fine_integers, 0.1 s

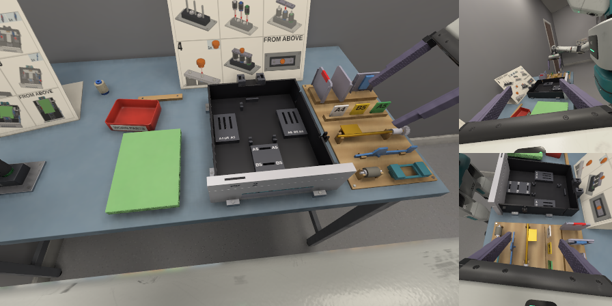R 472 -411 119, 7 53 -84, 99 -10 2, 128. L 319 340 289, 45 -89 -7, -89 -44 -16, 128. Base. Head -6 56. Camera 141 -7 444, 56 -5 -83, -10 -100 0
47168,-41085,11876,-20048,-18229,-5989,12800,31866,33958,28945,15618,-11363,16040,12800,0,0,0,-985,9778

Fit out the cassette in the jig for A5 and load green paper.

45625,-42717,10859,-19120,-18607,-5889,12800,31861,33958,28885,15637,-11347,16053,12800,1,0,-1,-977,9776
